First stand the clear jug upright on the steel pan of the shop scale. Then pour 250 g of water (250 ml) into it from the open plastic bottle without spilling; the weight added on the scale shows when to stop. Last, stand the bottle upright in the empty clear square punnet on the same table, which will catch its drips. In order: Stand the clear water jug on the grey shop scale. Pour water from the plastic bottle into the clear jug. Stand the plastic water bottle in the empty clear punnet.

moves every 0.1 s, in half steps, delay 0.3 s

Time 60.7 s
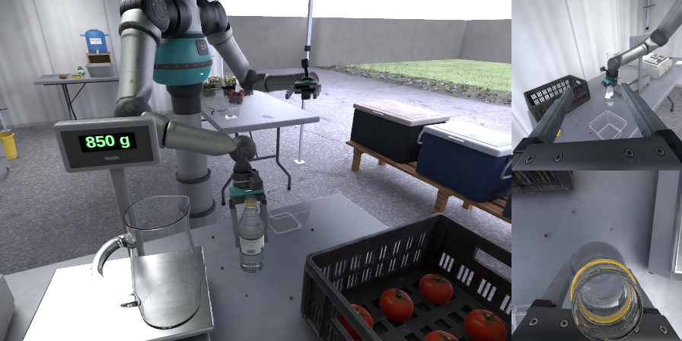C525 R497622401509593466403500474061e427545426 L536550500471507405405507529080e492548586

hold
hold
R500498500500500500519
R500500500
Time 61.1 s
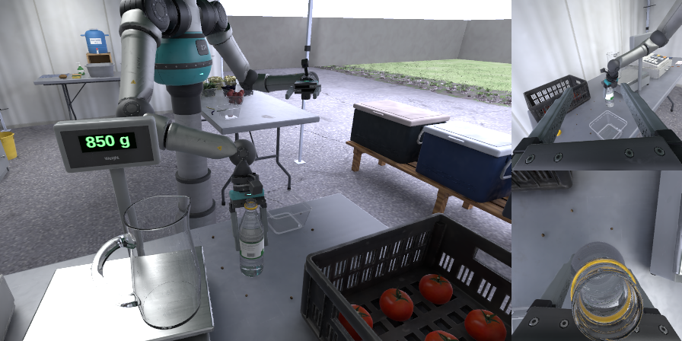C525 R497624401509593466403500474061e428546427 L536550500471507405405507529080e492548586

hold
hold
hold
R498502501497500499500
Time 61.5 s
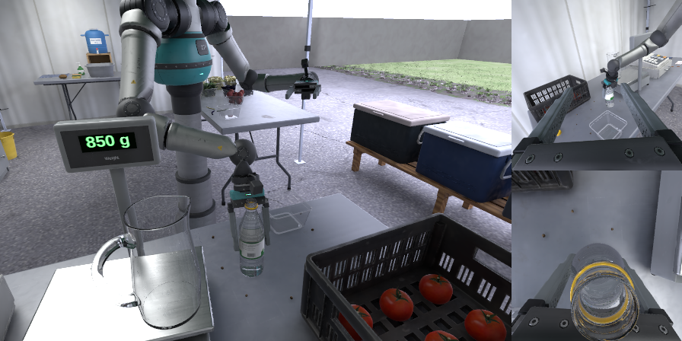C525 R497624401509593465403500474075e428546427 L536549501471507405405507529080e492548586

R499500498495500498500
R501500497488500498500
R500500496481500495500
R500500496475500493500
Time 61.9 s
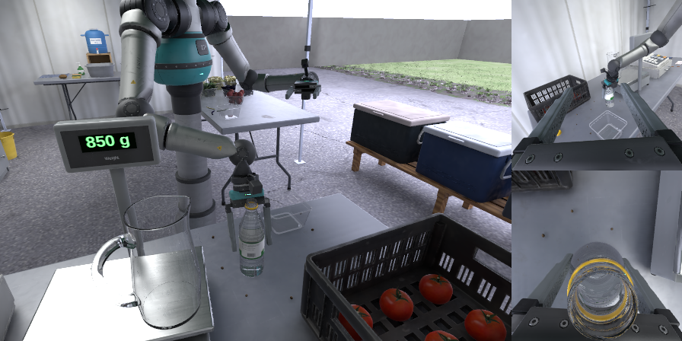C525 R497624401510593464403500474080e427546427 L536550501471507405405507529080e492548586

R501498493468500491500
R502498490464500491500
R501498493463500489500
R501498491463500489500
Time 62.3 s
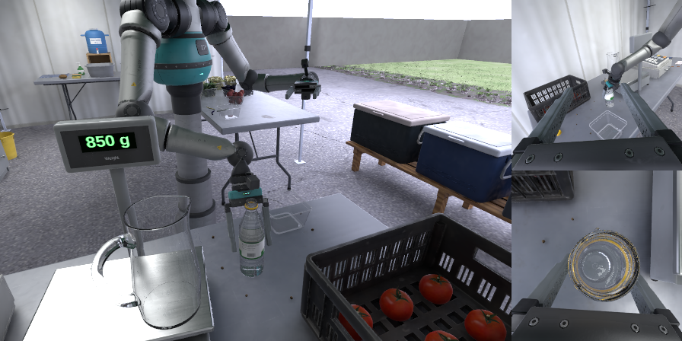C525 R497624400513586450403500474080e426547429 L536549501471507405405507529080e492548586

R501498493463500489500
R502500490464500491500
R502502490464500491500
R502502490463500489500
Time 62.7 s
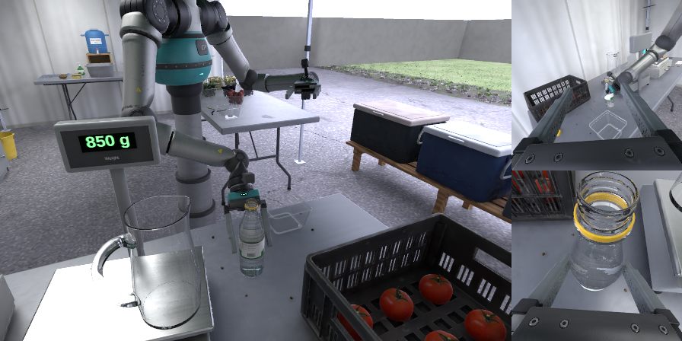C525 R497623398519568429403500474080e426551434 L536549500471507405405507529080e492548586

R501504493463500489500
R502502495468500491500
R502500495473500492500
R501500497480500493500
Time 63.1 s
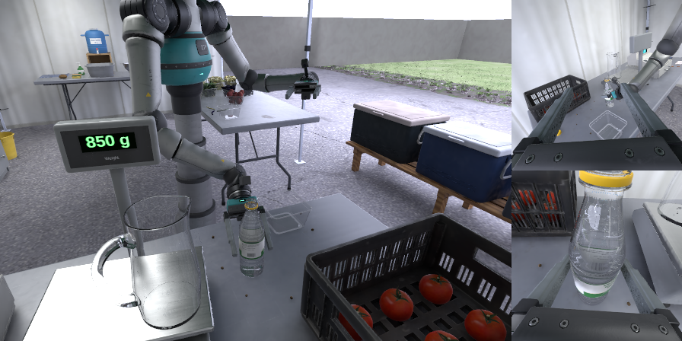C525 R498624396523544413403500474080e430555442 L536549500471507405405507529080e492548586

R500502500488500496500
R499500498493502499500
R499500498
R500500500500500500500
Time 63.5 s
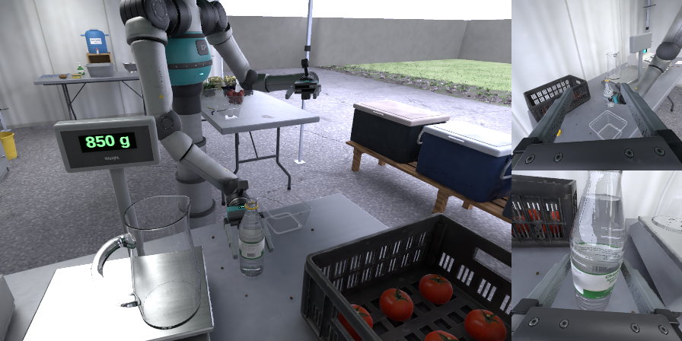C525 R498624396525526407403500474080e437558449 L536550500471507405405507529080e492548586

hold
R500500500500500500495
hold
R500500500500500500495
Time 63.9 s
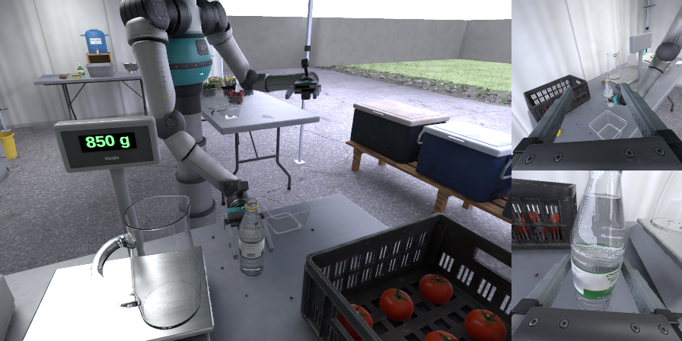C525 R498624395525524406403500474080e440558451 L536550501471507405405507529080e492548586

hold
R500502500500500500495
hold
R500500500500500500495
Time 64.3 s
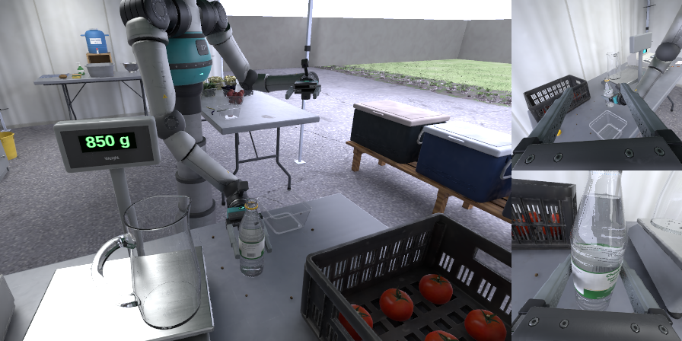C525 R498624395525524406403500475070e440558451 L536550501471507405405507529080e492548586

hold
R499498498500500500495
hold
hold
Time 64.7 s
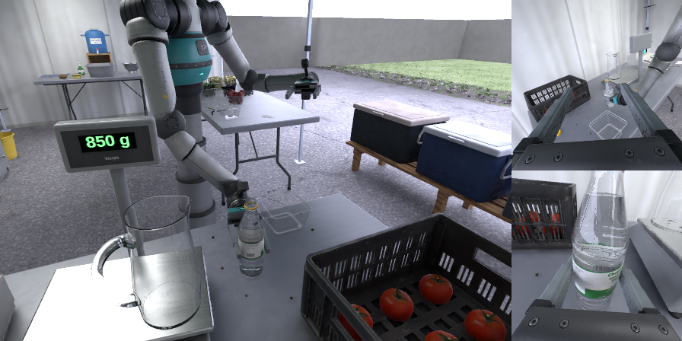C525 R498624395525524406403500474062e440558451 L536550500471507405405507529080e492548586

R500498500500500500505
hold
hold
hold
